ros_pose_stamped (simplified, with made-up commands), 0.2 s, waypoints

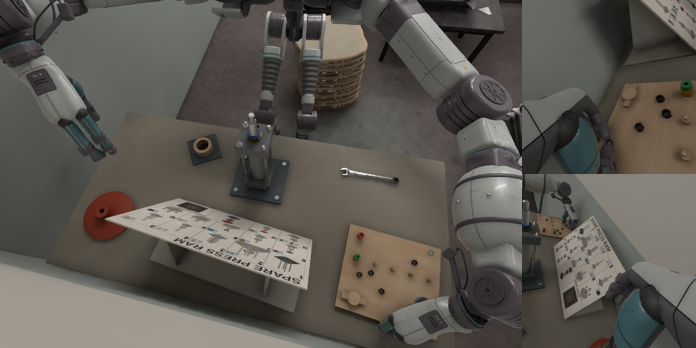R 718 -354 305, 0 0 -100, 80 60 0, 87, tips 21 4 153, 34 111 155, 10 111 155. L 972 371 11, 0 0 -100, -61 79 0, 0, tips 24 -43 134, 27 -72 135, 9 -54 86. Base. Camera 999 88 789, -42 -13 -90, -16 98 -6
right_pose: {position: {x: 0.7176, y: -0.3538, z: 0.3046}, orientation: {x: 0.445, y: 0.896, z: -0.001, w: 0.002}}
right_gripper: {position: 0.0869}
right_thumb: {thumb_x: 0.0215, thumb_y: 0.0042, thumb_z: 0.1533}
right_index: {index_x: 0.0339, index_y: 0.1114, index_z: 0.1546}
right_middle: {middle_x: 0.0096, middle_y: 0.1115, middle_z: 0.1546}
left_pose: {position: {x: 0.9723, y: 0.3707, z: 0.0111}, orientation: {x: -0.321, y: 0.947, z: 0.001, w: 0.002}}
left_gripper: {position: 0.0002}
left_thumb: {thumb_x: 0.0237, thumb_y: -0.0427, thumb_z: 0.1336}
left_index: {index_x: 0.0269, index_y: -0.0721, index_z: 0.1351}
left_middle: {middle_x: 0.0088, middle_y: -0.0543, middle_z: 0.0864}
base: {forward: 0.0000, left: 0.0000, turn_left: 0.000}

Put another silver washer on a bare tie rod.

right_pose: {position: {x: 0.7181, y: -0.3533, z: 0.3042}, orientation: {x: 0.445, y: 0.896, z: -0.001, w: 0.002}}
right_gripper: {position: 0.0867}
right_thumb: {thumb_x: 0.0215, thumb_y: 0.0045, thumb_z: 0.1533}
right_index: {index_x: 0.0339, index_y: 0.1118, index_z: 0.1545}
right_middle: {middle_x: 0.0095, middle_y: 0.1120, middle_z: 0.1546}
left_pose: {position: {x: 0.9721, y: 0.3712, z: 0.0136}, orientation: {x: -0.320, y: 0.947, z: 0.003, w: 0.002}}
left_gripper: {position: 0.0003}
left_thumb: {thumb_x: 0.0241, thumb_y: -0.0460, thumb_z: 0.1323}
left_index: {index_x: 0.0269, index_y: -0.0693, index_z: 0.1347}
left_middle: {middle_x: 0.0088, middle_y: -0.0543, middle_z: 0.0860}
